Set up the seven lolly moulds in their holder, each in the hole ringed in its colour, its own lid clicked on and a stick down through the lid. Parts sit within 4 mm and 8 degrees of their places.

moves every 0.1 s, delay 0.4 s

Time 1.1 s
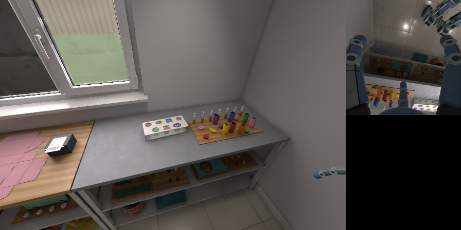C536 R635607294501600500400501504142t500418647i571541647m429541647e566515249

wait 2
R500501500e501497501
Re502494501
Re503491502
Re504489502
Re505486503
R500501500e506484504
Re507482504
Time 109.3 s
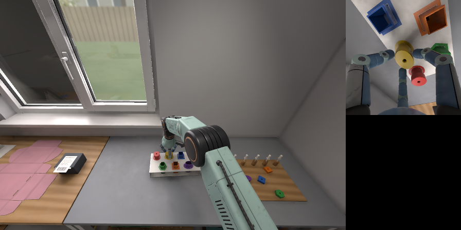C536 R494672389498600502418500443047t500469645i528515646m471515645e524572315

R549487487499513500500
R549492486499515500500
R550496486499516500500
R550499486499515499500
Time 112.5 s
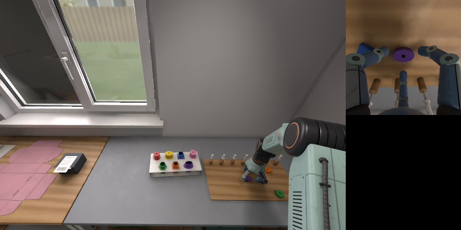C536 R613687357500600500416500554062t500461646i534519646m466520646e587559307

R500503500t500504500i496498500m504497500
Rt500504500i496498500m504497500
Rt500504500i496498500m504498500
Rt500504500i496498500m504498500
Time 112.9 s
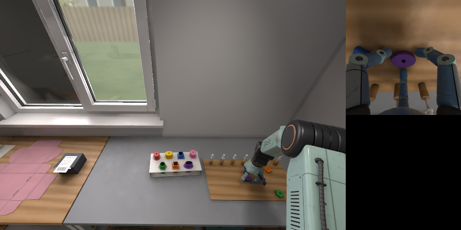C536 R613691357500600500416500554053t500466646i530517646m470517646e588562308

Rt500504500i496497500m504498500
Rt500504500i496497500m504498500
Rt500501499i498499499m502499499
Rt500504498i494497497m506496497
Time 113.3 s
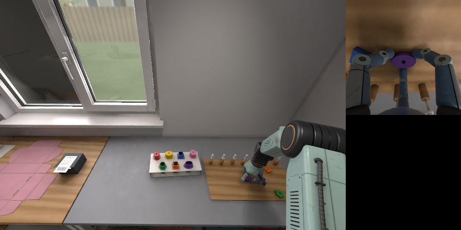C536 R613692357500600500416500554041t500471646i525515646m476514646e588562308

R500499500t500507497i490495495m510494495
R497495501t500508498m510494496
R493490501i491495497
R482484503
R471480504500499500500i491496497
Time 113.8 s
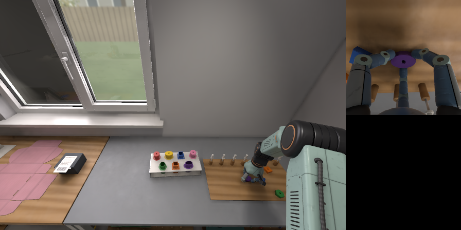C536 R613692357500600500416500554038t500473646i523513646m477513646e588562308

R460479506
R452479508500499500500
R449481508
R449483508500499501500
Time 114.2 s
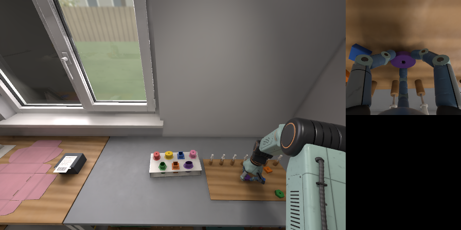C536 R609688358500600500416500554036t500474646i522512646m477513646e585559308

R448484509500498501500
R448486508
R448487508500499501500
R447487509500498501500
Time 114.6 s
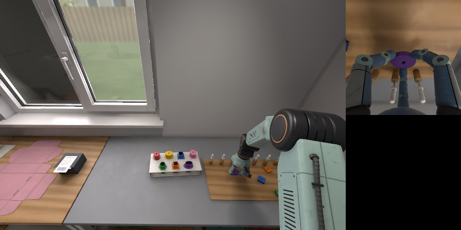C536 R590679361500600501415500553036t500474646i522513646m477513646e573551306

R447488509
R447490509500499501500
R447491509500499501500
R448492509500499501500
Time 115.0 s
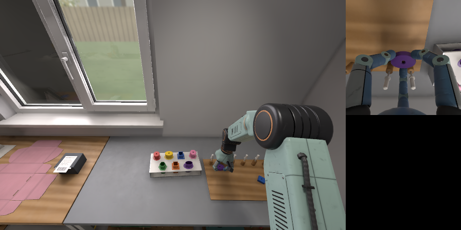C536 R567673364500600501414499551036t500474646i522513646m477513646e561546305

R452496507
R459499506500499501500
R473502504
R485504503
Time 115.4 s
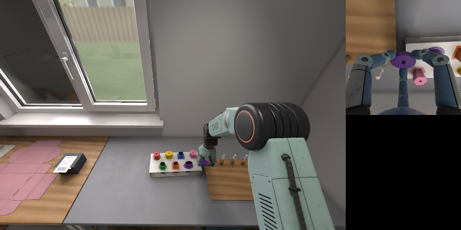C536 R544668368499600501413499549036t500474646i522513646m477513646e549546305

R494504501
hold
R500500500
Rt500507497i491497497
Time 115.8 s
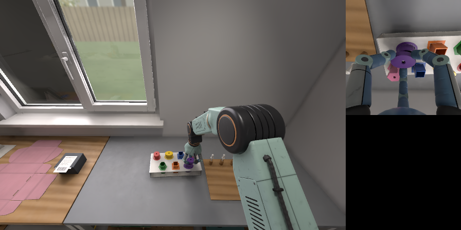C536 R527667371499600501412499548036t500474646i522513646m477513646e541548306

hold
R501502501500498500500
R501504501500497499500
R500506501
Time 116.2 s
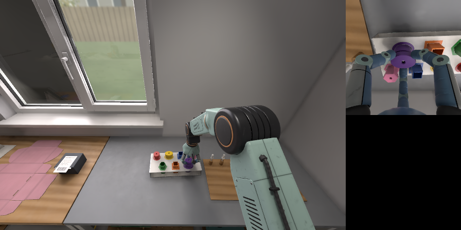C536 R525668371498600501412498548036t500474646i522513646m477513646e540549306

R500506500
R500506500
R500506500
R500506500
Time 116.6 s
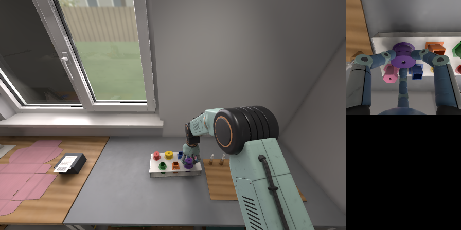C536 R525669371499600501411499546036t500475646i522513646m477513646e540550307

R500505500
hold
hold
hold
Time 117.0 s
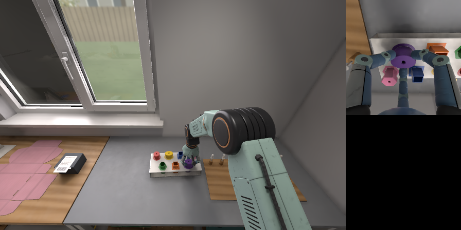C536 R525672371499600501411499546036t500475646i522513646m477513646e539551308

R500501500t500512495i484492493m518491492
R500502500t500519491i476487487m526486485
R500503500t500519491i475487487m527485485
R500505500
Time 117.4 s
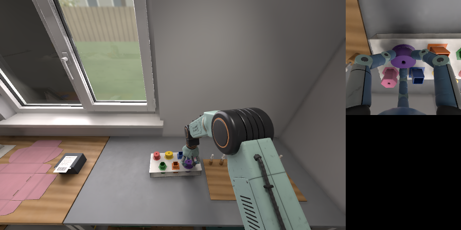C536 R525673371499600501411499546036t500475646i522513646m477513646e539552308

R500506500m527484485
R500508500
R500508500i476489487m526484485
R500507500
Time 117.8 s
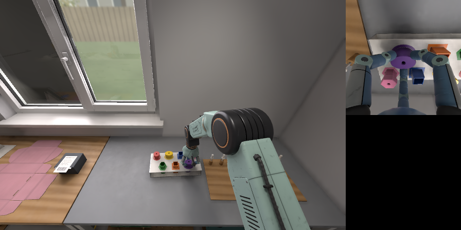C536 R525673371499600501411499546034t500476645i521512645m478514646e539552309

hold
hold
R500505500t500509496i487495495m514492494
R500502500t500501500i500500501m501500500
R500500500t500498500i502501500m499501500
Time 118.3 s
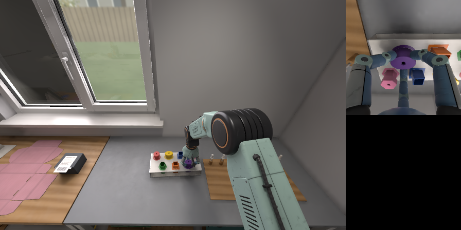C536 R525674372499600501411498546033t500476645i520511645m478514646e539553309

R500497500t500496500i503502500m497502500
R502492500t500490500i509505500m492504500
R506487500t500489501i510506500m491504500
R517484498t500493501m494503500
R530483495500501500500i503502501
R543485494i501501501m500500501
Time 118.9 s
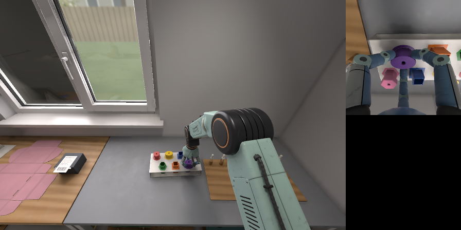C536 R525673371499600501411499546039t500473645i523513646m475515646e539552308

R551489493500502500500
R553494492499503500500
R553498492499503500500
R555500492500503499500
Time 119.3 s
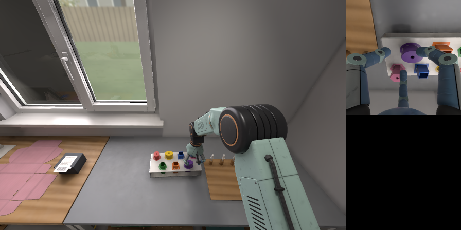C536 R530668371499600501411499546058t500463646i532518646m468519646e544547305

R554501493500503499500
R554503493
R554506492499502499500
R554507492500503499500
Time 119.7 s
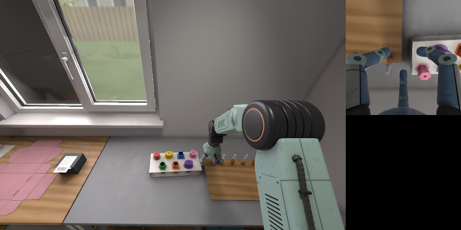C536 R555664367498600501413498549059t500463646i533519647m468519647e555543302

R554508493500503499500
R554509493500503499500
R554511492500503500500
R553513492500503500500
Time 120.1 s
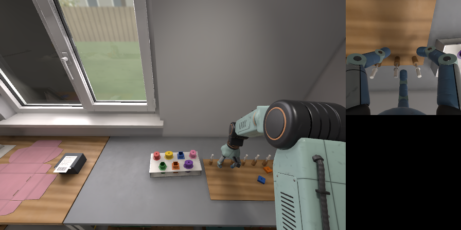C536 R579665364499600500415499553059t500463646i533519647m468519647e566543302

R552515493500503499500
R551518493500503499500
R549521493500503499500
R541524494
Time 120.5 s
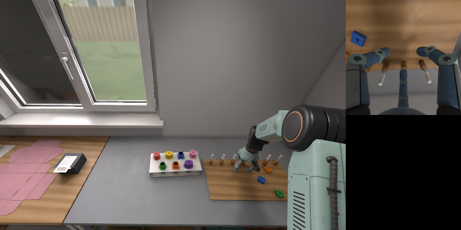C536 R603669361499600501417499556059t500463646i533519647m468519647e579547302

R532525495
R519521497
R508515498
R501508500
